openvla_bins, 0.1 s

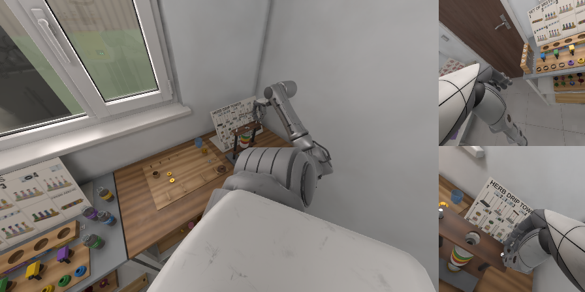R 225 -165 862, 0 71 71, -55 -59 59, 15, tips 16 33 134, 26 65 136, 7 64 135, -11 47 60. L -572 558 1, 0 72 69, 91 28 -29, 104, tips 9 10 133, 25 -112 135, 6 -113 135, -11 -113 131. Base. Head -66 44. Camera 774, 0 -72 -70

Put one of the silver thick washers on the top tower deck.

128 129 130 129 127 129 0 128 128 128 128 128 128 128 128 128 128 128 128 128 128 128 128 128 128 255 128 128 128 128 128 128 128 128 128 128 128 128 128 128 128 128 128
